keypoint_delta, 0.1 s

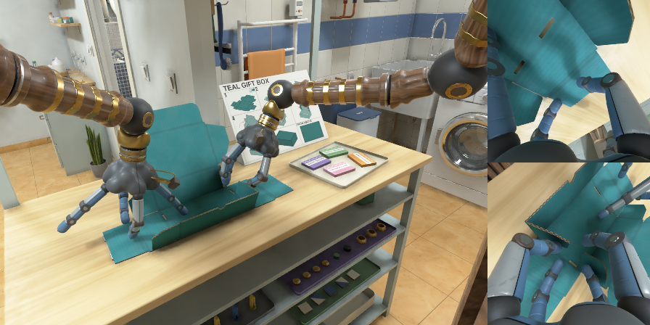R -32 465 804, -46 83 -31, -56 0 83, 69, tips 0 -32 173, 47 0 179, 1 57 183, -30 0 179. L -311 487 651, -21 97 -12, 53 1 -85, 50, tips 0 35 179, 146 0 157, 0 -35 179, -146 0 157. Base. Camera 1377, -2 44 90, 100 4 0

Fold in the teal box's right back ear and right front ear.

R498504499488493498493492491t500501500i499501500m502500500r500500500 L506509501485495495491497488t500500500i489502509m500500500 B500500500
